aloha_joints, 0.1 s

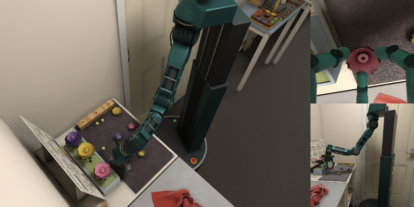R joints -44 27 77 -35 -84 -120, 472 291 73, 1 0 -100, -95 32 -1, 44, tips 0 -30 152, 27 16 152, -25 15 152. Torso joints 732. Base. Camera 535 765 1249, -23 -53 -81, -94 34 5
[-0.769, 0.473, 1.347, -0.616, -1.465, -2.092, 0.30, 0.000, -0.030, 0.152, 0.027, 0.016, 0.152, -0.025, 0.015, 0.152, 0.732, 0.000, 0.000, 0.000]

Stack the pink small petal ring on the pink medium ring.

[-0.752, 0.532, 1.434, -0.592, -1.572, -2.203, 0.20, 0.000, -0.025, 0.150, 0.018, 0.010, 0.149, -0.017, 0.010, 0.150, 0.732, 0.000, 0.000, 0.000]
